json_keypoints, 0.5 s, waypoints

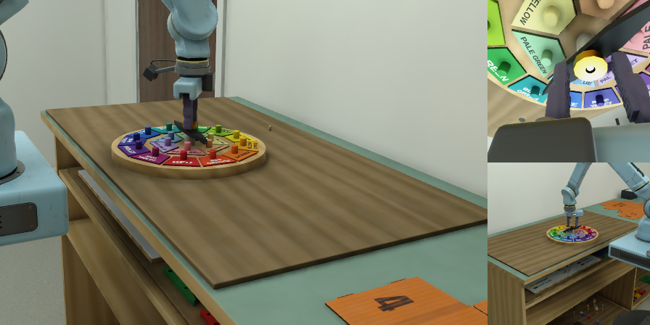R 499 157 841, 1 0 -100, -59 -81 -1, 38. Base. Camera 3 -894 1126, 48 82 -31, 87 -50 4
{"arm": {"points": [497.5, 157.0, 960.5, 516.3, 180.8, 840.9, 482.1, 134.0, 840.2]}, "base": [0.0, 0.0, 0.000]}

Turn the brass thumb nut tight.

{"arm": {"points": [475.9, 158.5, 960.4, 462.3, 183.1, 840.3, 492.7, 133.9, 840.7]}, "base": [0.0, 0.2, 0.000]}
